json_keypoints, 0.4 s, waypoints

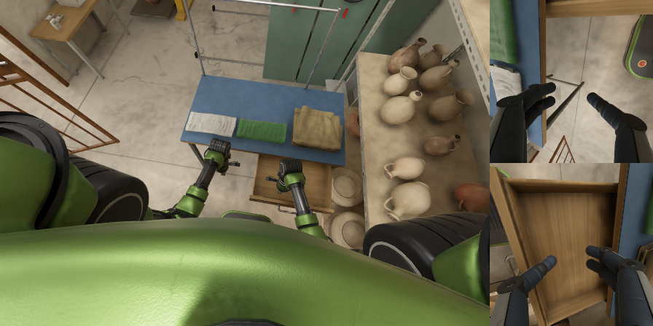R 367 -135 868, 34 0 -94, 94 0 34, 43, tips 0 -31 146, 12 30 147, -12 30 147. L 416 164 877, 39 0 -92, -92 0 -39, 47, tips 0 32 146, 12 -31 147, -12 -31 146. Base. Camera 87 9 1800, 35 6 -94, 16 -99 0
{"right": {"points": [325.5, -134.7, 981.2, 336.8, -135.1, 857.6, 396.4, -135.0, 879.4], "thumb": [0.0, -30.9, 145.6], "index": [11.5, 29.7, 146.6], "middle": [-11.5, 29.7, 147.0]}, "left": {"points": [369.7, 164.1, 987.8, 385.5, 164.4, 864.2, 447.0, 164.4, 890.1], "thumb": [0.0, 32.4, 145.7], "index": [11.5, -31.4, 146.8], "middle": [-11.5, -31.5, 146.4]}, "base": [0.0, 0.0, 0.000]}

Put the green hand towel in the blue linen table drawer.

{"right": {"points": [407.0, -88.0, 988.1, 408.9, -87.7, 863.5, 473.2, -87.8, 882.5], "thumb": [0.0, -33.8, 145.6], "index": [11.5, 32.7, 146.6], "middle": [-11.5, 32.2, 147.0]}, "left": {"points": [412.8, 164.6, 988.8, 414.8, 165.1, 864.1, 479.3, 165.1, 883.3], "thumb": [0.0, 33.6, 145.7], "index": [11.5, -32.7, 146.8], "middle": [-11.5, -31.9, 146.4]}}
